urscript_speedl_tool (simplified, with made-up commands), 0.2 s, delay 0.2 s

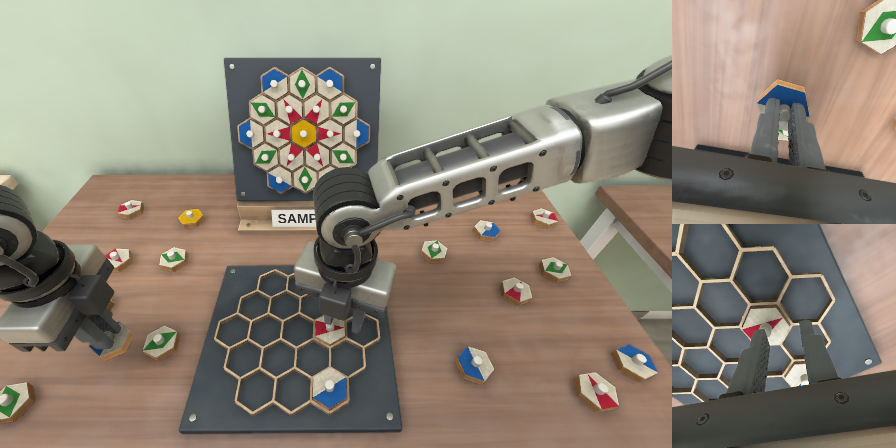R 11 413 227, 0 100 0, 94 0 -33, 29. L -310 408 202, 0 100 1, -1 -1 100, 10. Base. Camera 477, 0 70 71, 100 0 0

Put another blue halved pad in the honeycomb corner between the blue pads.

right: speedl(in_tool([0.027, 0.209, -0.004, 0.00, 0.01, 0.10]), a=5)
right: rq_move(187)
left: speedl(in_tool([-0.226, 0.036, -0.005, -0.03, 0.00, -0.08]), a=5)
left: rq_move(254)
set_base([0.000, 0.000, 0.00])
